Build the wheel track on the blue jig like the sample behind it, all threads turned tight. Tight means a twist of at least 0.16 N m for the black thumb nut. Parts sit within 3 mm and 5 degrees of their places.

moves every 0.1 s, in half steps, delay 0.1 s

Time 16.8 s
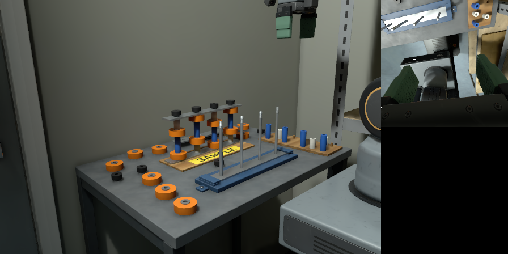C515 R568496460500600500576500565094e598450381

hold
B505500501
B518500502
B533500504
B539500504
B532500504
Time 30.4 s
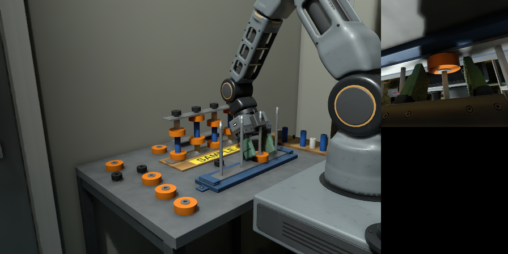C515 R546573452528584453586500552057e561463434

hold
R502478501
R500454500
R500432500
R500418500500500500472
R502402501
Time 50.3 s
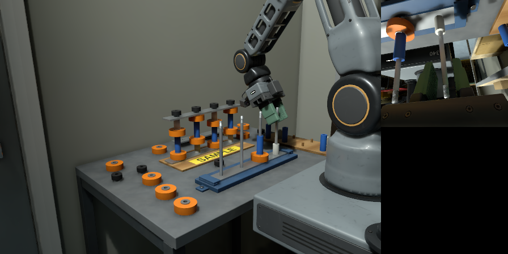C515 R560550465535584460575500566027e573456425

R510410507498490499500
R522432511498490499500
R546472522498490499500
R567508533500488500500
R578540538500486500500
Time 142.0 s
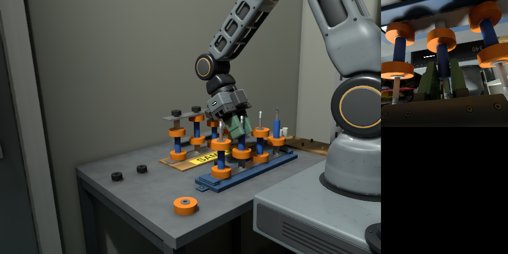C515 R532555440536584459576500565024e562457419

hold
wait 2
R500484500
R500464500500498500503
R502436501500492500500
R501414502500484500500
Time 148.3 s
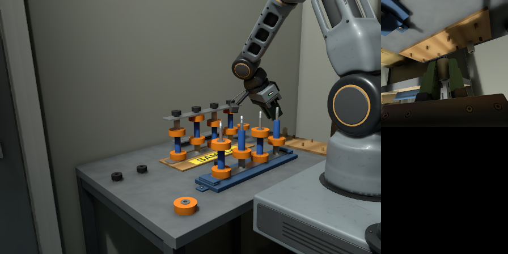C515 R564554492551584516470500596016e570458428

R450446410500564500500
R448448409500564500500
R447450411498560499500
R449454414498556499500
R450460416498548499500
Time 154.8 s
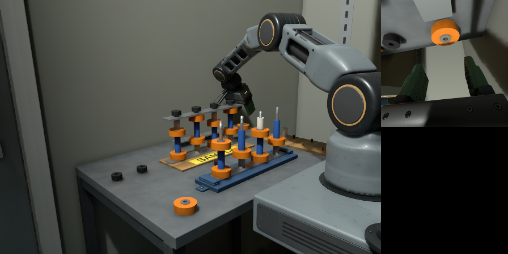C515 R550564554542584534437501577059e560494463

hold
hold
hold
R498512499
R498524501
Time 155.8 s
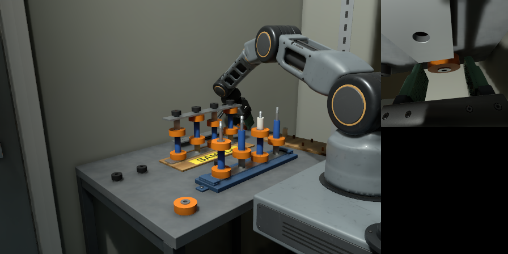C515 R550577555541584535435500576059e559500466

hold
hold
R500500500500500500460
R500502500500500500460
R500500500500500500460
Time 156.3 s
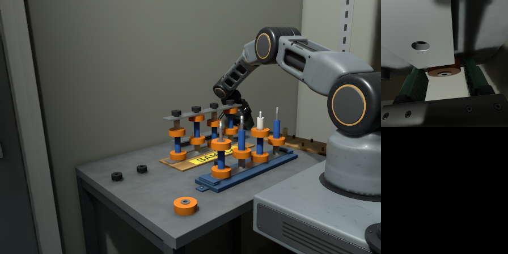C515 R550578555541584535435500576059e559501466

R500500500500500500460
R500500500500500500460
R500500500500500500490
R500500500500500500490
R500500500500500500490
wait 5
R500486500
R501470496500504500500
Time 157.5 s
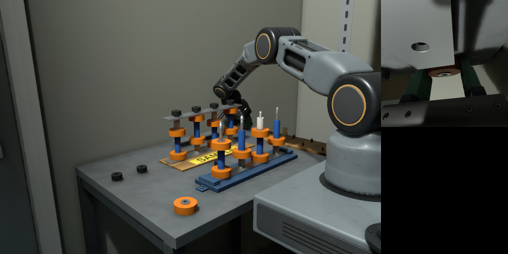C515 R550578555541584535435500576046e559501466

R501446475500518500500
R502432451500532500500
R504426426500546500500
R506434410498558499500
R505442399498566499500
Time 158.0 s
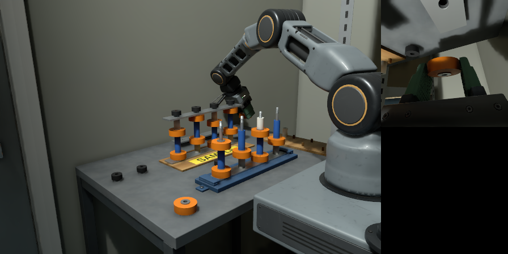C515 R551563544548584524456499590046e559491461

R505446393498572499500
R504450389498574499500
R502452388498574499500
R502456388498568499500
R502458390498560499500
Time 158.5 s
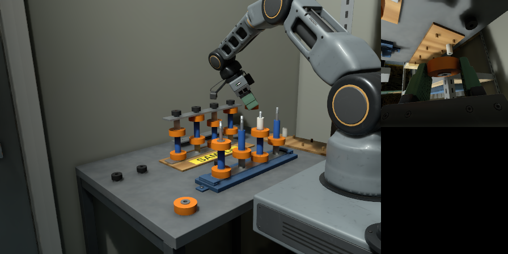C515 R552550516553584491517499599046e560477451

R502460390498550499500
R500460389498540499500
R502460390498522499500
R503464392
R503470392500502500500
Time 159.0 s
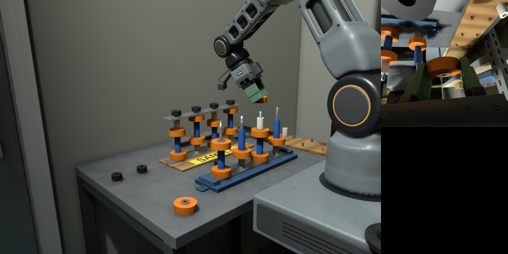C515 R553541491548584474548500588046e566463436

R503478401
R502494425
R501508454
R500510479
hold
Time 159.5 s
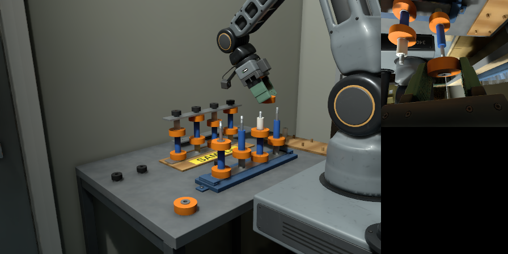C515 R554537469548584474548499587046e571455420

hold
hold
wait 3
R515500492
R530502482
R533504481
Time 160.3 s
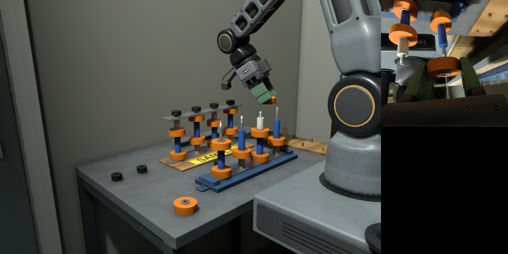C515 R555538468548584474549500587046e572455419

R525506485
R515506492
R507508498
R500510500
R498516501
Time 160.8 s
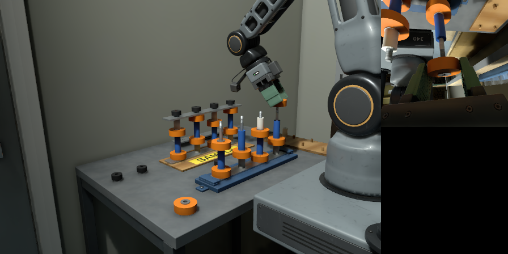C515 R560539465547584474548500587046e575453416

R500528500
R500536500
R500526500
hold
hold
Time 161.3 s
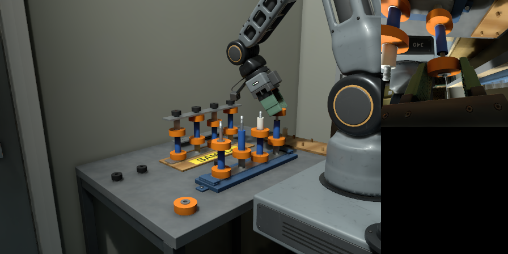C515 R560546465548584474548500587046e573454419

R500500500
hold
R500506500
R500510500
R500512500
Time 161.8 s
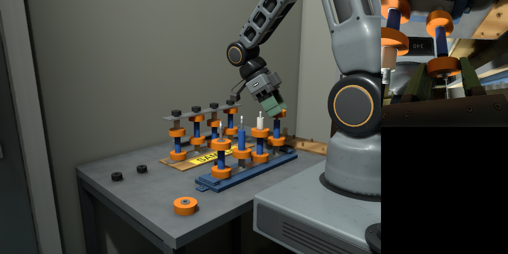C515 R560547465547584474549500587046e573455420

R500512500499500502510
hold
hold
hold
hold
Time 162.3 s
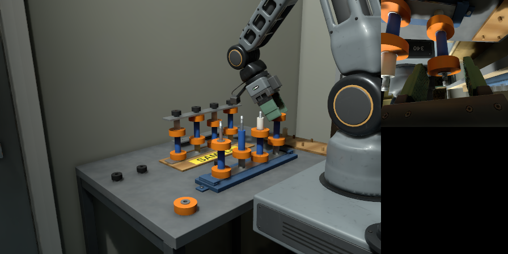C515 R560549465547584474549500587056e572455421

hold
R500486500
R500468500500500500472
R502442507500502500500
R506426516500504500500
R515436534500504500500
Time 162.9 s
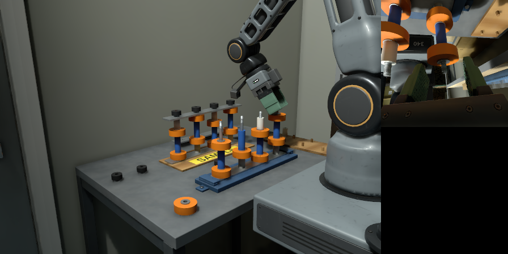C515 R560542465547584474549500587056e574454418

R523458555501504498500
R531492576499506498500
R537520586498508499500
R539542587500508500500
R535550584502508501500
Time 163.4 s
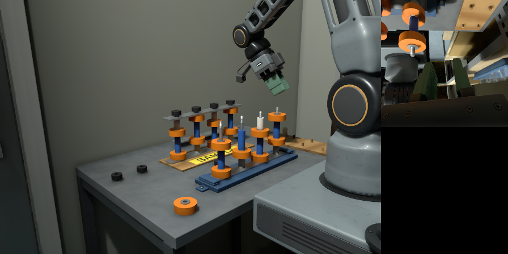C515 R566534480545584471554501584028e574456425

R534558581500508500500
R533562579501508498500
R533564577502508499500
R531566576502508501500
R529564569
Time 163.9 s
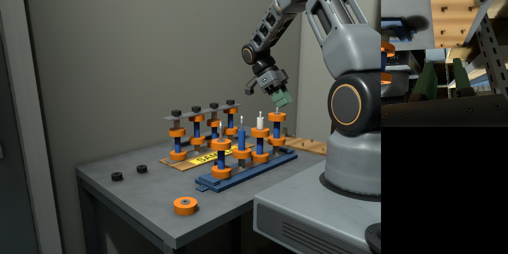C515 R575549501543584467560500580028e574468445

R524558559500504500500
R519546548
R514536536502502501500
R509520519
R502508507
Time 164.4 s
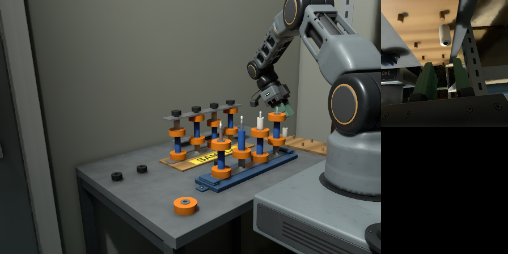C515 R581561515542584465563501578028e575481459

R499500502
hold
R500502500
R498514499
R498530501
R498546501
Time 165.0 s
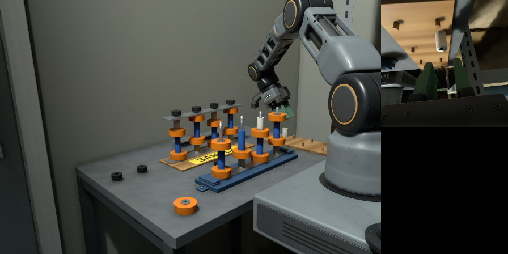C515 R581564517541584466563500578028e575483460

R499552502
R500544500
R500530500
R500514500
hold
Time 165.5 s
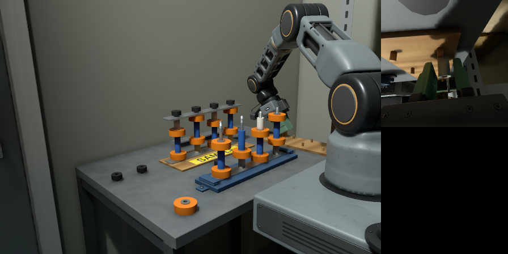C515 R581575517541584466563500578028e574488464

hold
R500500500500500500471
hold
hold
hold
hold
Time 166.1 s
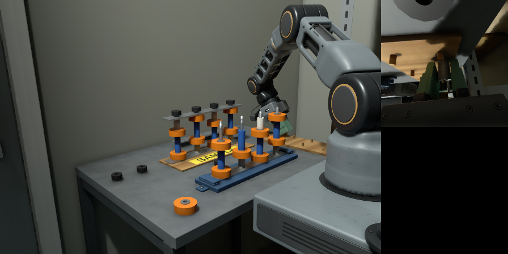C515 R581575517541584466563500578017e574488464

hold
hold
hold
R500484500
R497470497
R489460486
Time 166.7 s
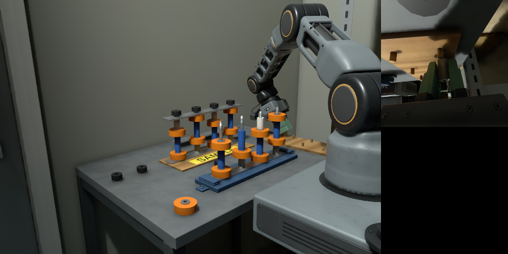C515 R581574517541584466563500578016e574488464

R477460472
R459456450500504500500
R444456429
R437456418498504499500
R434458415498506499500
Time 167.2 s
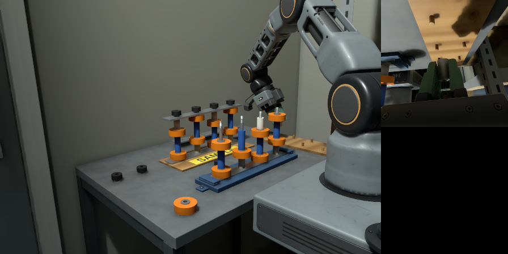C515 R572562505541585466564500577016e572477455

R434462415498506499500
R434462413500506500500
R432462413500506500500
R432462413498508499500
R432464415498508501500
